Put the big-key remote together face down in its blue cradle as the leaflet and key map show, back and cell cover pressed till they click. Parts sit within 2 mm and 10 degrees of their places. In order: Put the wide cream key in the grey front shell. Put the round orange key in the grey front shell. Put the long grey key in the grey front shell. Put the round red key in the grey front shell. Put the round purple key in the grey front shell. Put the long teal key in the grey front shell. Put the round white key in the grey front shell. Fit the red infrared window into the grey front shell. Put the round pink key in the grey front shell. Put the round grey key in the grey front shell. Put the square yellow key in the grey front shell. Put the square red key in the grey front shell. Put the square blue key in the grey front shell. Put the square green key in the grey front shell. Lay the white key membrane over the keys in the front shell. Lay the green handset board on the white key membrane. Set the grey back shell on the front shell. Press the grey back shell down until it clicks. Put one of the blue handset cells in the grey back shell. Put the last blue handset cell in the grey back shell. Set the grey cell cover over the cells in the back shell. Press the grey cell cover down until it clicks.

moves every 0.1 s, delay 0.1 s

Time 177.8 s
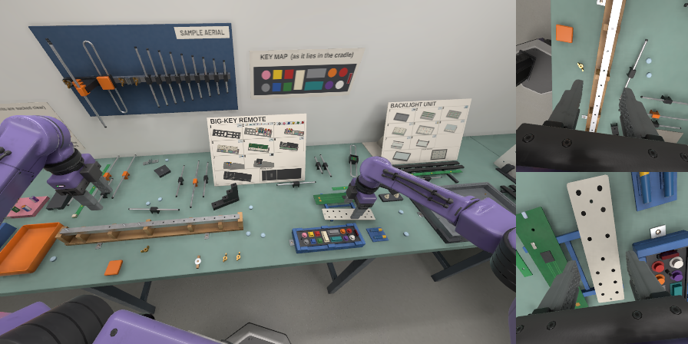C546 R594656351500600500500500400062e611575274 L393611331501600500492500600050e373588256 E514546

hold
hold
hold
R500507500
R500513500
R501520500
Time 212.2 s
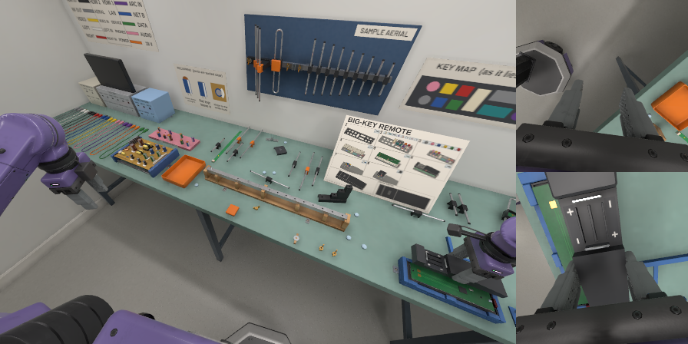C546 R649650295500600500543500590057e636567218 L390610331500600500491500600050e373587256 E514546

R491509479
R493509483
R495508488
R497509492
R498509496
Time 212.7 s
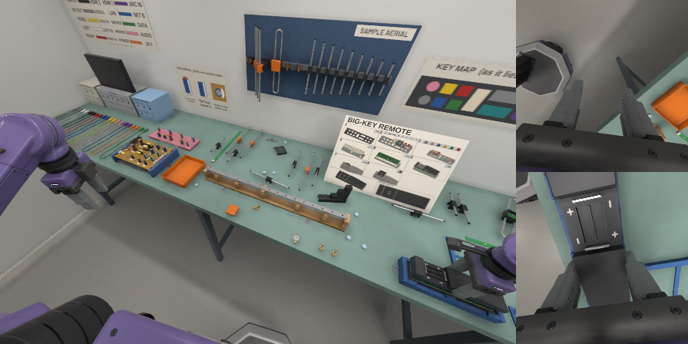C546 R646654288500600500543500590057e636577208 L390610331500600500491500600050e373587256 E514546

R499509499
R500508500
R499505500
R498502499
R497502499
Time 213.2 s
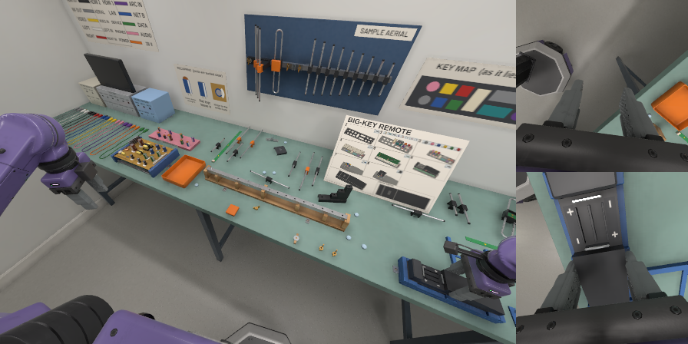C546 R646657287500600500542500591057e636577208 L390610331500600500491500600050e373587256 E514546

R499501499
hold
R501501499
hold
hold
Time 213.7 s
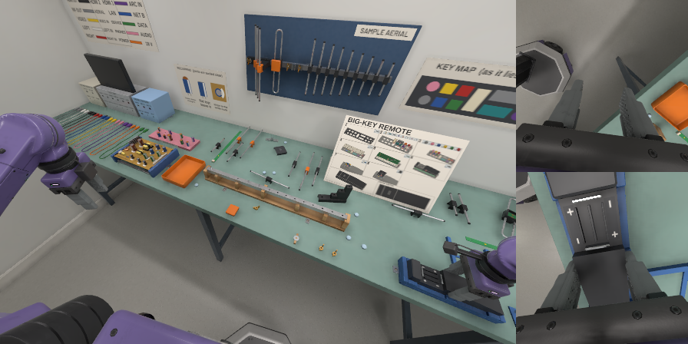C546 R645657287500600500542500591057e636577207 L390610331500600500491500600050e373587256 E514546

hold
hold
R501501500500501500510
R501501500500501500508
hold
hold
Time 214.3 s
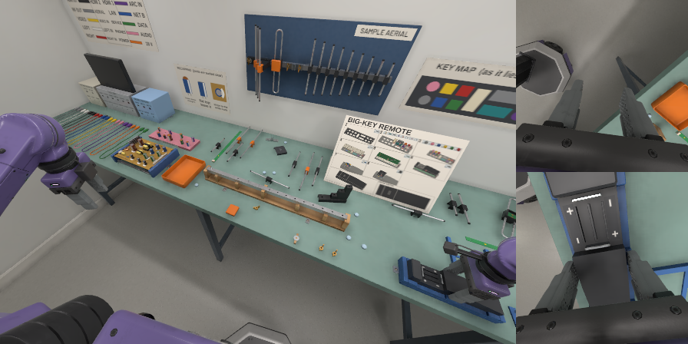C546 R645657287500600500543500590066e636577207 L390610331500600500491500600050e373587256 E514546

hold
hold
R500492500
R500485500
R500482500
R499485499
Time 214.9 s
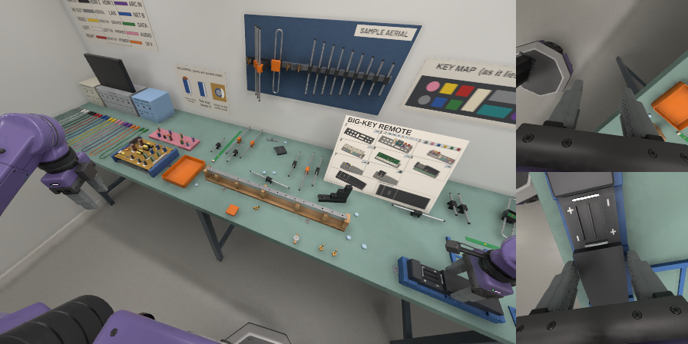C546 R645654287500600500543500590065e635578207 L390610331500600500491500600050e373587256 E514546

hold
R500496500499500500465
R499501501
R499503501
R498505500500500500500
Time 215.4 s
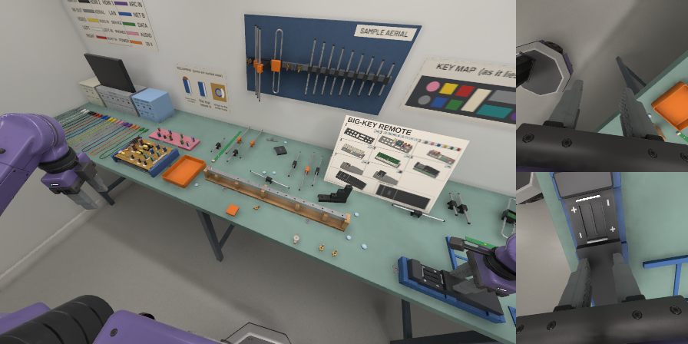C546 R645651287500600500543500590030e635579206 L390610331500600500491500600050e373587256 E514546

R499504500
R499504500
R500503500
hold
R500502500
hold
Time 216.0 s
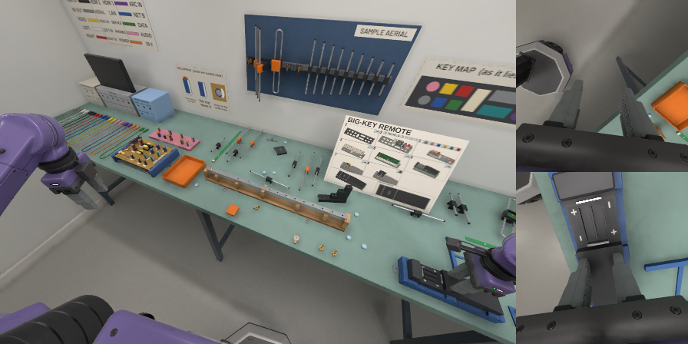C546 R645653287500600500543500590030e635578206 L390610331500600500491500600050e373587256 E514546

hold
R500506500
R500510500
R500514499
R501517499
R501520499
R501521499
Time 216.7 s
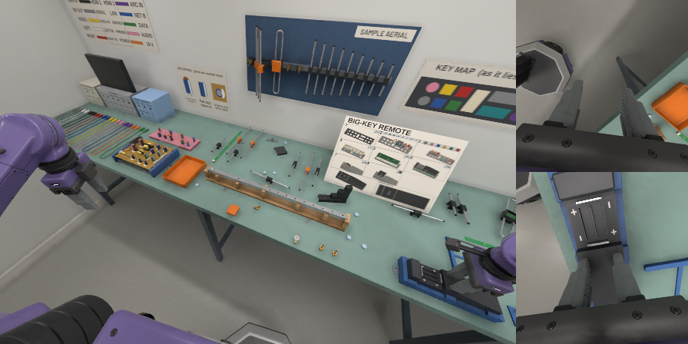C545 R646653288501600500543500590030e637577208 L390610332501600500491500600050e374587257 E514546

R503503502
hold
R503503502500500500500
hold
hold
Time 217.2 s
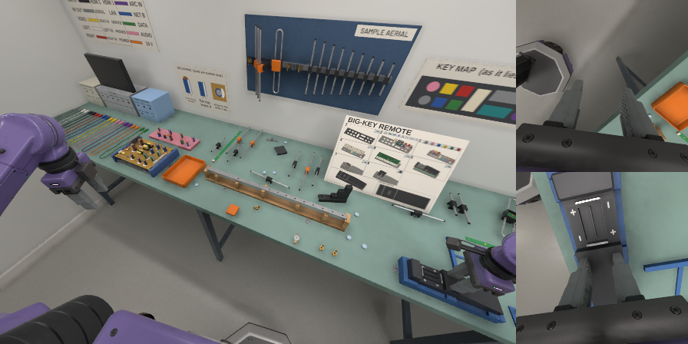C546 R645653288500600499543501590030e636577208 L390610331500600500491500600050e373587256 E514546

hold
R501504500
R501505499
hold
R502506499
